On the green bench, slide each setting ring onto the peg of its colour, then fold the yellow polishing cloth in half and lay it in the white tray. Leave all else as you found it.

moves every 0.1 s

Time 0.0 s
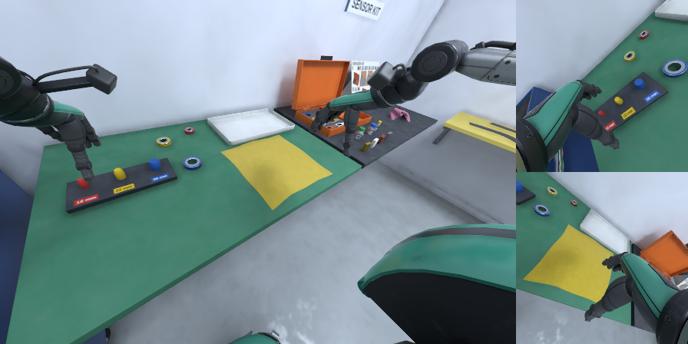C541 R555551342500600499450501586096t515488623i521606624m504606625r487607622l472604602e617497253 L422563316500600500551500414096t515512623i521394624m504394625r487393622l472396602e399552226 E469529

hold
L500501500
R500501500e501496501 Le501497498
Re502491503 L500501500e502494495
Re502487503 Le503490493
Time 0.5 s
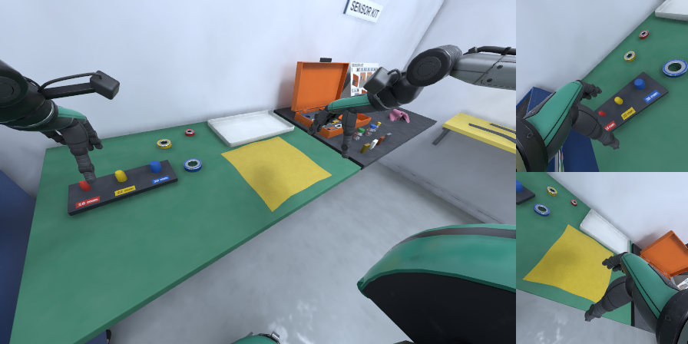C541 R555553343501600499450501586096t515488623i521606624m504606625r487607622l472604602e617498254 L422566316500600499551500414096t515512623i521394624m504394625r487393622l472396602e399553226 E469529

R500501499e502484505 Le503489492
Re503483506 Le504487491
Re503482506 Le505485490
Re503481507 Le505485490
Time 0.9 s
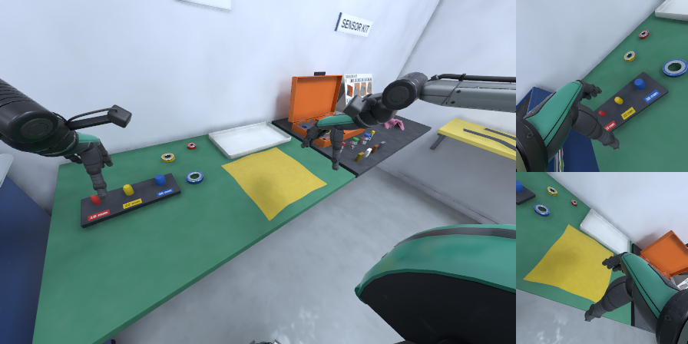C539 R552563347501600499449501586096t515488623i521606624m504606625r487607622l472604602e616501261 L419576320500600499552500414096t515512623i521394624m504394625r487393622l472396602e398557226 E469529

Re503482507 Le505485491
Re503484506 Le505485492
R500500500e502486506 L500500500e504486493
Re502489505 L500499500e504488494
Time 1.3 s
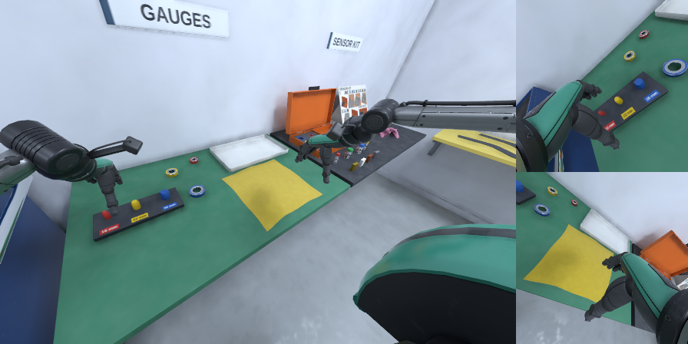C537 R549574351501600499449501586096t515488623i521606624m504606625r487607622l472604602e614504268 L416586324500600499552499415096t515512623i521394624m504394625r487393622l472396602e398561226 E469529

R500499500e502492504 Le503491496
Re501494502 L500499500
R500499500
hold
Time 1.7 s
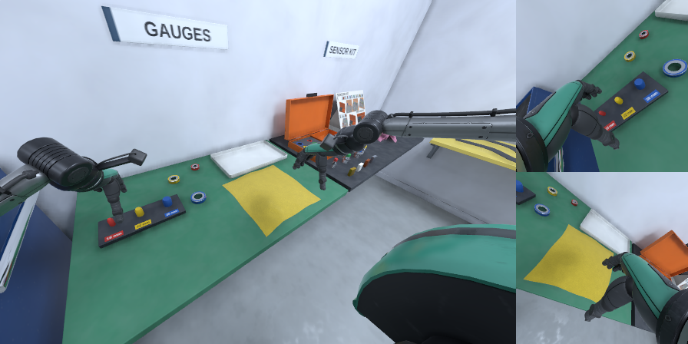C536 R548578353501600499449501586096t515488623i521606624m504606625r487607622l472604602e614506272 L415591325500600499552499415096t515512623i521394624m504394625r487393622l472396602e398562227 E469529

hold
hold
hold
hold
B501498500
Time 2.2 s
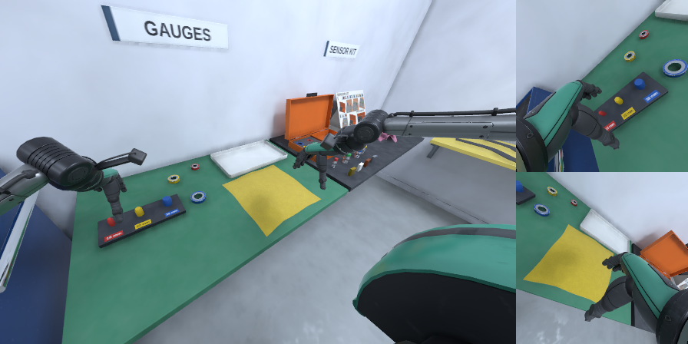C536 R548578353501600499449501586096t515488623i521606624m504606625r487607622l472604602e614506271 L415590325500600499552500415096t515512623i521394624m504394625r487393622l472396602e398562227 E469529

B503491501
B506482503
B509474504
B512466505
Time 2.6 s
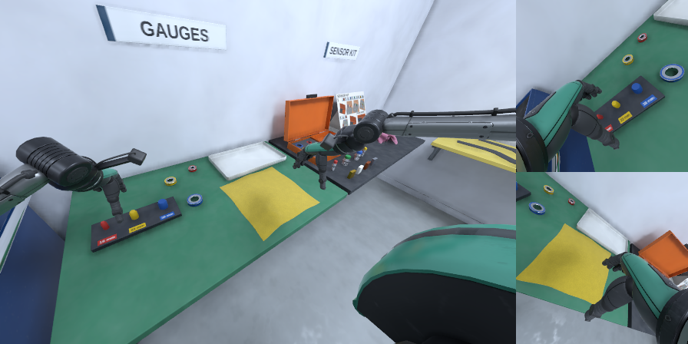C536 R548578353501600500449501586096t515488623i521606624m504606625r487607622l472604602e616506274 L415590325500600500552500415096t515512623i521394624m504394625r487393622l472396602e400562229 E469529

B514458506
B517451507
B519446508
B520442508
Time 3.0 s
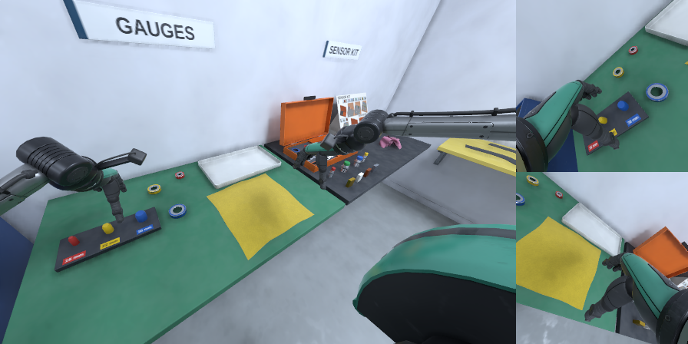C536 R548578353501600500449501586096t515488623i521606624m504606625r487607622l472604602e614506272 L415590325500600500552500415096t515512623i521394624m504394625r487393622l472396602e398562227 E469529

B521438509
B523435509
B523434509
B523435509
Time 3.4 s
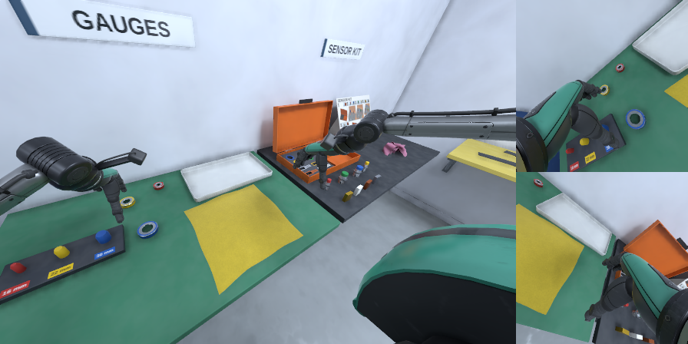C536 R548578353501600499449501586096t515488623i521606624m504606625r487607622l472604602e614506271 L415590325500600500552500415096t515512623i521394624m504394625r487393622l472396602e398562227 E469529

B523436510
B522439509
B520443508
B518448507
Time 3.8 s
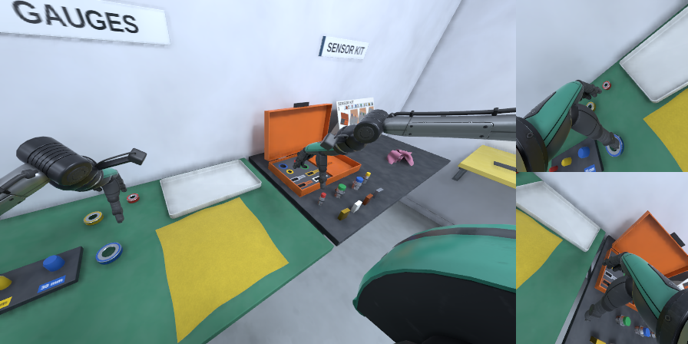C536 R548578353500600499449501586096t515488623i521606624m504606625r487607622l472604602e614506271 L415590325500600499552499415096t515512623i521394624m504394625r487393622l472396602e398562226 E469529

B516453507
B513460506
B511468505
B508477503
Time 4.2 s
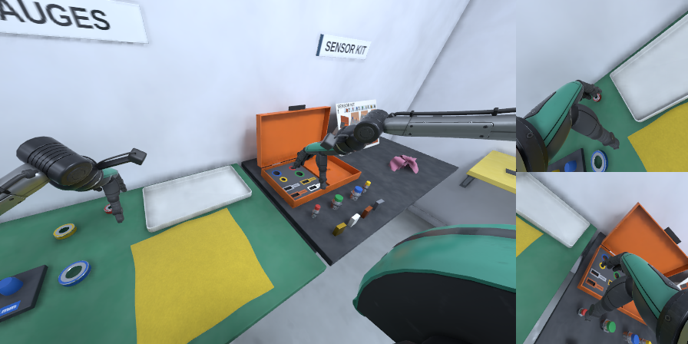C536 R548578353500600499449501586096t515488623i521606624m504606625r487607622l472604602e613506271 L415590325500600499552499415096t515512623i521394624m504394625r487393622l472396602e397562226 E469529

B505485502
hold
hold
hold
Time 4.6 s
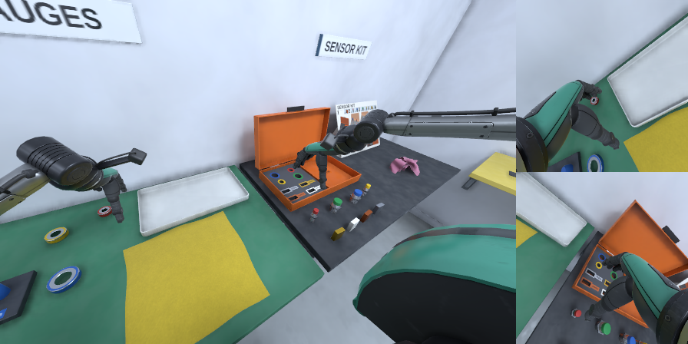C536 R548578353500600499449501586096t515488623i521606624m504606625r487607622l472604602e613506271 L415590325500600499552499415096t515512623i521394624m504394625r487393622l472396602e398562226 E469529

hold
hold
hold
hold
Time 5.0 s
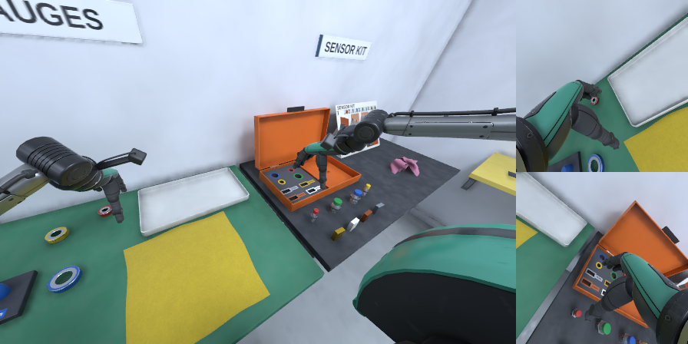C536 R548578353501600499449501586096t515488623i521606624m504606625r487607622l472604602e614506271 L415590325500600499552500415096t515512623i521394624m504394625r487393622l472396602e398562226 E469529

hold
E502501
E518507
E546519
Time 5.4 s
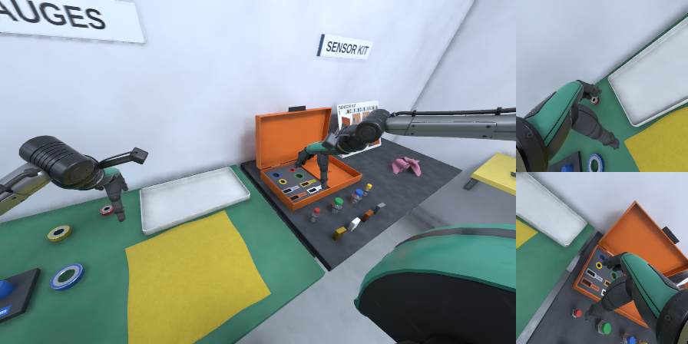C536 R550578352501600499450501587096t515488623i521606624m504606625r487607622l472604602e615506269 L417590327500600500551500414096t515512623i521394624m504394625r487393622l472396602e398562229 E470529

E580534
E609546
E624553
E623552
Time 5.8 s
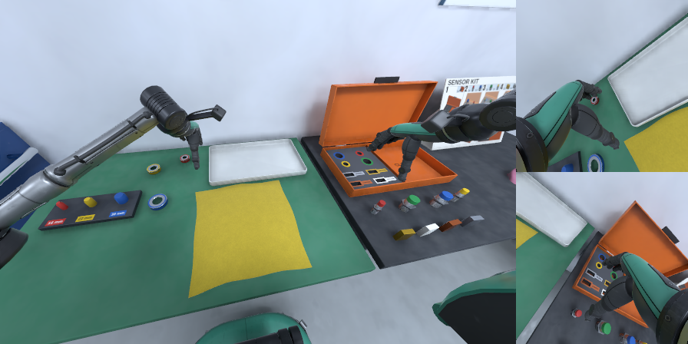C547 R597573325500600499488501599096t515488623i521606624m504606625r487607622l472604602e624501224 L465585354500600500513500401096t515512623i521394624m504394625r487393622l472396602e409557271 E493539

E606545
E574531
hold
hold
